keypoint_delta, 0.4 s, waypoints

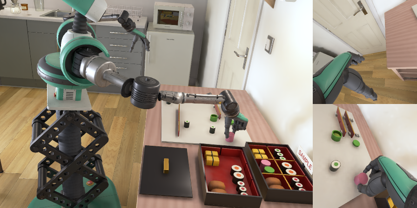R 371 644 1106, 0 100 0, 72 0 69, 22, tips 15 21 124, 15 71 126, 6 44 74, -10 40 66, -21 39 59. L -70 478 1763, 0 100 0, -88 0 -48, 96, tips 15 12 123, 21 -106 124, 4 -106 125, -13 -107 122, -28 -104 102. Base. Camera 689, 3 43 90, 100 -7 0

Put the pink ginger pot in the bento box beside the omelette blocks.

R500500500512500512488500488t500508499i501490498m500500498r500501498l500500498 L500500500 B500500500
